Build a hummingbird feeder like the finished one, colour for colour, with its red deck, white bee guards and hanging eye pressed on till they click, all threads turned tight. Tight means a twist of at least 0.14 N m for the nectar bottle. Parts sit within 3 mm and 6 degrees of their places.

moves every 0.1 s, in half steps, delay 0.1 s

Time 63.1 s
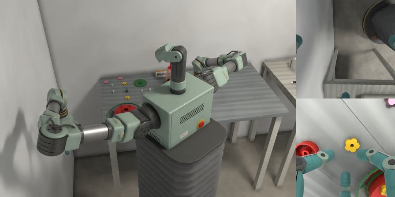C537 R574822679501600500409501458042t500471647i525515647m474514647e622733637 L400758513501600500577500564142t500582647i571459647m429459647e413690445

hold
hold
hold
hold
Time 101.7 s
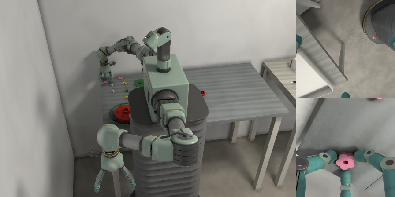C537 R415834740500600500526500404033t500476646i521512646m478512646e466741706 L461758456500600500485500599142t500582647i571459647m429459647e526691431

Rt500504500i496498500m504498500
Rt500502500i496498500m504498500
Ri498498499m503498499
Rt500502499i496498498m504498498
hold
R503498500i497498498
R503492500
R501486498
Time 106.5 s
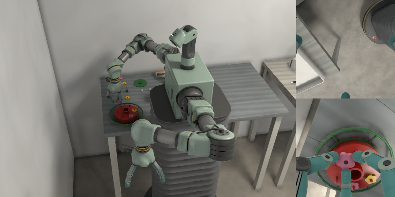C537 R446812654500600500599500515027t500479646i519511647m481511647e485737707 L493757461500600500485500599142t500582647i571459647m429459647e555691435

B453500500
Ri497498498m503497498 B466500500
B480500500
hold
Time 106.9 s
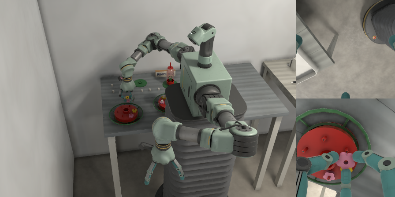C537 R463812657500600499599500515027t500478646i519511647m481511646e504737710 L510758464500600500485500599142t500582647i571459647m429459647e573690439

hold
hold
hold
hold
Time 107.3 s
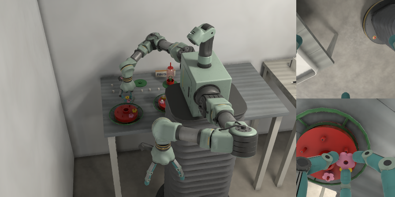C537 R462813656501600500599500515027t500478646i519511646m481511646e506737710 L509758464501600500485500599142t500582647i571459647m429459647e575690439

hold
hold
hold
hold
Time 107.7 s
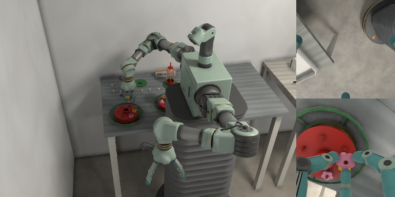C537 R464812657500600500599500515027t500478646i519511646m481511646e506737710 L511758464500600500485500599142t500582647i571459647m429459647e576691439

hold
hold
hold
hold
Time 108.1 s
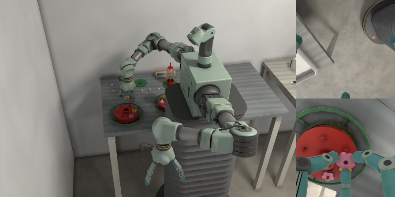C537 R463813657500600500599500515027t500478646i519511646m481511646e506737710 L510758464500600500485500599142t500582647i571459647m429459647e575691439

R503510500500502500500
R502524501
R500536500500504500500
R500536500
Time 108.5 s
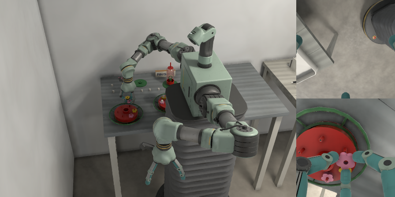C537 R463815657500600500599500514027t500478646i519511646m481511646e506738710 L510758464500600500485500599142t500582647i571459647m429459647e576691439

R500530500
R502522501500502500500
R503518500
R503518500
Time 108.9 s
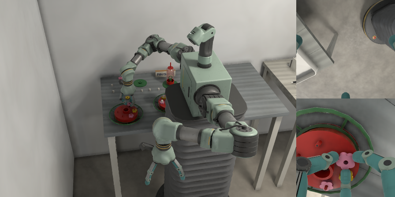C537 R463820657500600500599500513027t500478646i519511646m481511646e505740709 L510758464500600500485500599142t500582647i571459647m429459647e575691439

R503520500
R502522501
Ri497499499m502497499
hold
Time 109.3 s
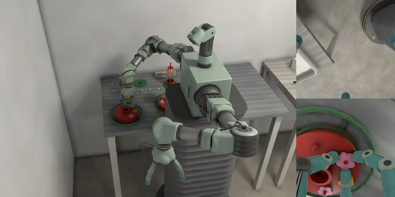C537 R463824656501600500599499512027t500478646i519511646m481511646e505742708 L510758464500600500485500599142t500582647i571459647m429459647e575691439

hold
R503498500
hold
hold
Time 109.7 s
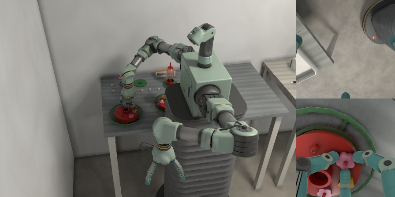C537 R463824657501600500599500512027t500478646i519511646m481510646e505742708 L510758464500600500485500599142t500582647i571459647m429459647e575691439

Rt500501499i499499499m501499499
Rt500501500i499500500m500501500
Rt500499500i501501500m499501500
Rt500497500i503502500m498501500
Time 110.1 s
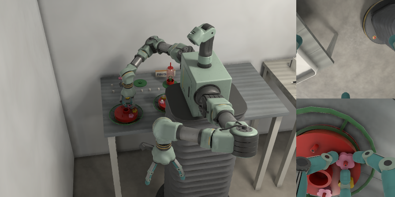C537 R463824656500600500599500512028t500478647i519511646m480511646e505742708 L510758464500600500485500599142t500582647i571459647m429459647e575691439

Rt500497500m497501500
Rt500497500
Ri502501500m498501500
Rm499501500
R502492501
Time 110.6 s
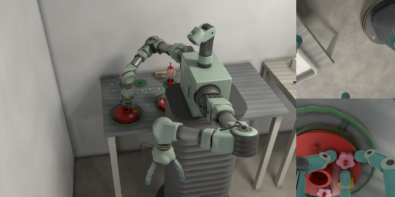C537 R463824656501600500599500512035t500474647i522513646m477512646e505742708 L510758464500600500485500599142t500582647i571459647m429459647e575691439

R502482501
R502466507500496500500
R503452515500488500500
R507448536500478500500
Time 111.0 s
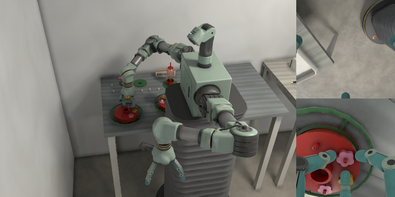C537 R463822657501600500599500513036t500474647i523514646m477513646e505741709 L510758464500600500485500599142t500582647i571459647m429459647e575691439

R511456557499468502500
R517472582500460500500
R520490599500454500500
R521502610500452500500
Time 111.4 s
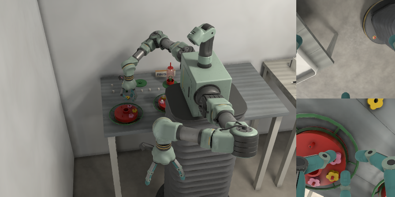C537 R464815666500600500595500531036t500474647i523514646m477513646e511735713 L510758464500600500485500599142t500582647i571459647m429459647e575691439

R522506616500450500500
R522508616500450500500
R522506616500450500500
R522508616500450500500
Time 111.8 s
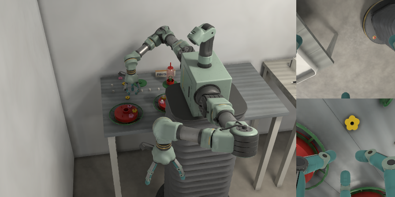C537 R468816685501600500583500556036t500474647i523513646m477513646e521730718 L510758464500600500485500599142t500582647i571459647m429459647e575691439

R522508616499450502500
R522508616499450502500
R522508616500450503500
R522506616502450501500
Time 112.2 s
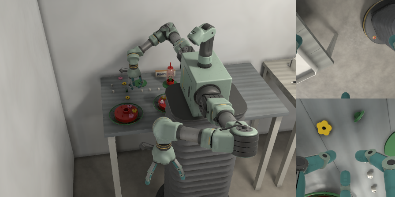C537 R471818703501600499565501576036t500474647i523513646m477513646e529726721 L510758464500600500485500599142t500582647i571459647m429459647e575691439

R520506614502448501500
R521506613500448500500
R521508613500448500500
R522508616500450500500
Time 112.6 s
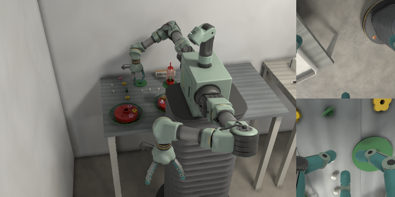C537 R474820722500600499540501591036t500474647i523513646m477513646e533723722 L510758464500600500485500599142t500582647i571459647m429459647e575691439

R522508616502450501500
R521506610502452501500
R521506600502454501500
R517504582502462501500
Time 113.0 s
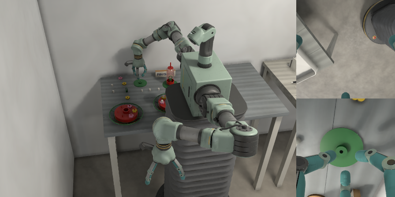C537 R477821741500600499514501599036t500474647i523513646m477513646e533724722 L510758464500600500485500599142t500582647i571459647m429459647e575691439

R512502560502472501500
R507500536500482500500
hold
hold
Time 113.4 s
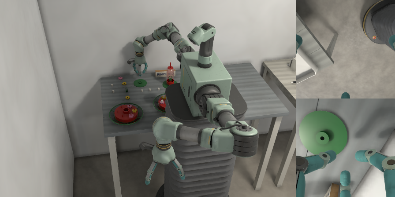C537 R479822751500600499499501600036t500474647i523514646m477513646e531726721 L510758464500600500485500599142t500582647i571459647m429459647e575691439

R503496500
hold
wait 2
B507500500
B518500500
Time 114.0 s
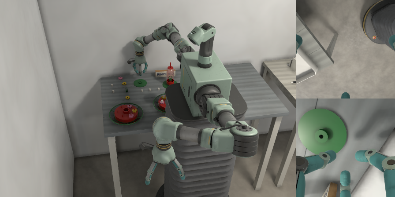C537 R479822751500600499498501600036t500474647i523514646m477513646e531727721 L510758464500600500485500599142t500582647i571459647m429459647e575691439

B532500500
B543500500
B551500499
B554500499
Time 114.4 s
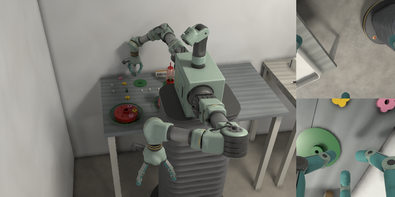C537 R467822749500600499498501600036t500474647i523513646m477513646e520727719 L498758462500600500485500599142t500582647i571459647m429459647e564690437

B552501499
B546501500
B537500500
B525500500
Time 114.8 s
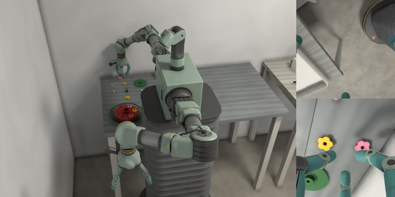C537 R445823746501600499498501600036t500474647i523514646m477513646e500727716 L475758459501600500485500599142t500582647i571459647m429459647e544691434

B512500500
hold
hold
hold
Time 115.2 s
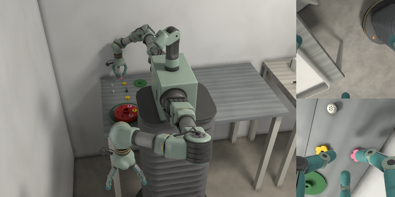C537 R442822745500600499498501600036t500474647i523513646m477513646e494726715 L472758458500600500485500599142t500582647i571459647m429459647e538691433

hold
hold
hold
hold
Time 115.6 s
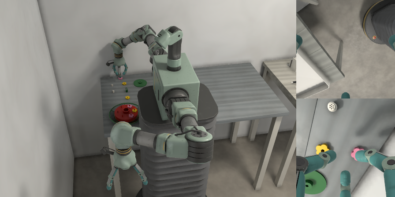C537 R442822745501600499498501600036t500474647i523514646m477513646e493727715 L472758458500600500485500599142t500582647i571459647m429459647e537690433

hold
hold
hold
hold
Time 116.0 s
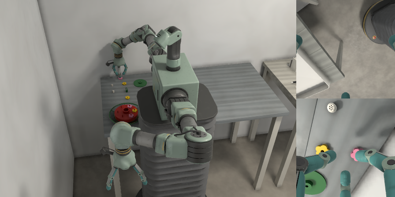C537 R441822745500600499498501600036t500474647i523514646m477513646e493726715 L472758458500600500485500599142t500582647i571459647m429459647e537691433

hold
R500504510503498500500t500497500i503501500m498502500
R498510522506496502500
R498520532509494502500
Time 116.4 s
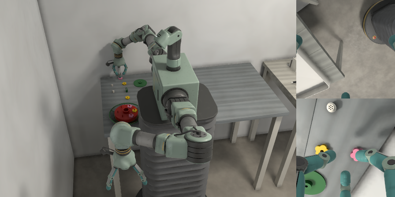C537 R441823746501600500498500600039t500473647i524514646m476514646e493727715 L472758458500600500485500599142t500582647i571459647m429459647e537691433

R497526536509492502500
R500532530509494502500
R498534522
R501534511504498501500
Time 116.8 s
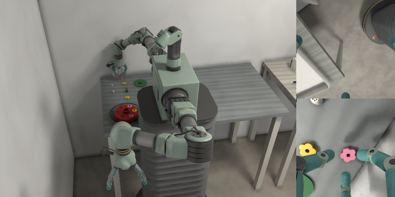C537 R441827751499600504494496600042t500471647i525515646m475515646e490730714 L472758458500600500485500599142t500582647i571459647m429459647e537691433

R502534504
R502526501
R501518498
hold
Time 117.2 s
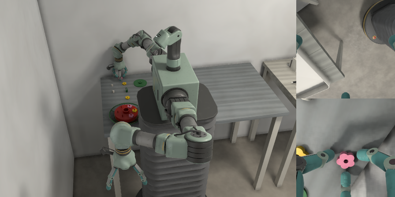C537 R440833752499600505493495600042t500471647i525515646m475515646e487734713 L472758458500600500485500599142t500582647i571459647m429459647e537691433

hold
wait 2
Rt500503500i497499500m503498500
Rt500504500i496498500m504497500
hold
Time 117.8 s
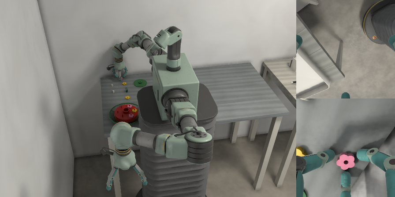C537 R441833752499600505493495600041t500472646i525514646m475514646e486735712 L472758458500600500485500599142t500582647i571459647m429459647e537691433

R502500501t500504500i497498500m504498500
Rt500504500i497498500m504498500
Rt500504500i497498500m504498500
Rt500504500i497498500m504498500
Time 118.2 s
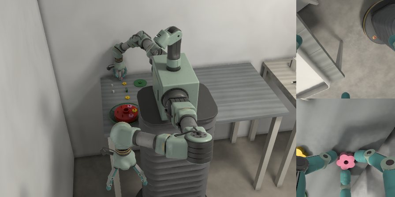C537 R441833752499600505493495600033t500475646i521512646m479512647e486735712 L472758458500600500485500599142t500582647i571459647m429459647e537691433

Rt500504500i496498500m504498500
Rt500501500i498499500m502499499
Rt500502499i496498498m504497498
R501498498
R501496498m504498498
